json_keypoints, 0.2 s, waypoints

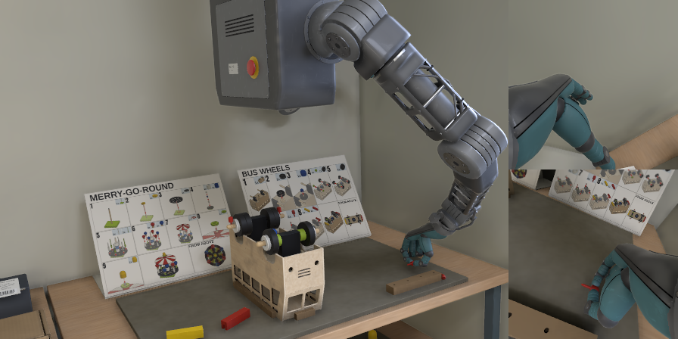R 371 -52 28, -25 1 -97, 2 100 0, 0, tips 18 36 105, 19 56 107, 6 44 64, -10 42 57. L 495 190 552, 0 0 -100, -100 0 0, 96, tips 15 12 123, 21 -106 124, 4 -106 125, -13 -107 122. Base. Camera -603 -1075 589, 43 88 -19, 89 -45 -6
{"right": {"points": [401.3, -53.4, 144.1, 371.2, -62.1, 27.9, 371.7, -42.1, 27.9], "thumb": [17.8, 35.8, 105.3], "index": [19.1, 55.8, 107.2], "middle": [6.4, 44.1, 63.5], "ring": [-9.8, 42.0, 56.9]}, "left": {"points": [495.3, 190.2, 672.1, 437.2, 190.1, 552.1, 553.2, 190.2, 552.1], "thumb": [15.1, 12.0, 123.1], "index": [21.1, -105.7, 124.2], "middle": [4.0, -106.2, 125.3], "ring": [-12.5, -106.9, 121.5]}, "base": [0.0, 0.0, 0.000]}

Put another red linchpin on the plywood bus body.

{"right": {"points": [367.8, -53.7, 183.3, 350.2, -63.2, 64.5, 350.6, -43.2, 64.6], "thumb": [21.6, 58.6, 90.5], "index": [23.7, 34.8, 92.2], "middle": [6.5, 45.1, 62.5], "ring": [-9.8, 43.0, 55.9]}, "left": {"points": [495.6, 189.6, 672.0, 437.5, 189.6, 552.0, 553.5, 189.7, 552.0]}, "base": [-0.2, 0.0, 0.000]}
